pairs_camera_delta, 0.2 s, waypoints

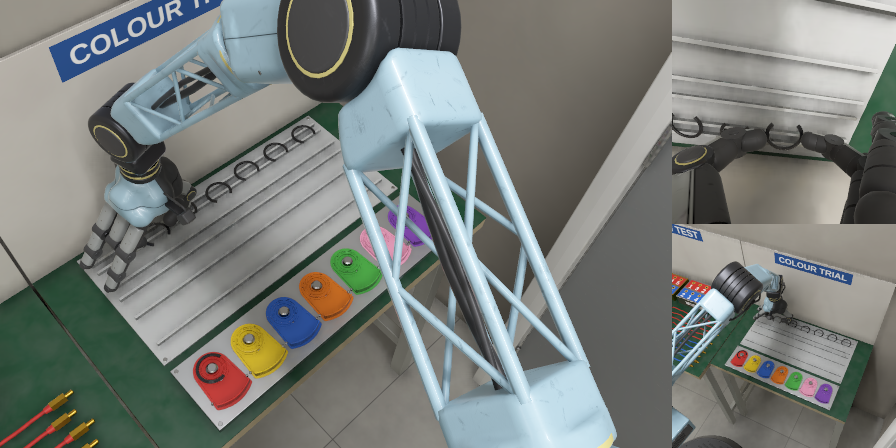R -310 15 1092, -11 55 83, -65 59 -48, 41, tips 0 -33 158, 30 115 165, 0 31 161, -30 116 164. Camera 951, 6 -58 -81

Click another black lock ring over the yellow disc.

position x=+27 y=+24 z=-15 rotation rx=+0.5 ry=-5.5 rz=-7.7 grip=-15 thumb thumb_x=+0 thumb_y=+2 thumb_z=-1 index index_x=+0 index_y=+2 index_z=-2 middle middle_x=+0 middle_y=-2 middle_z=-1 ring ring_x=+0 ring_y=+4 ring_z=-4
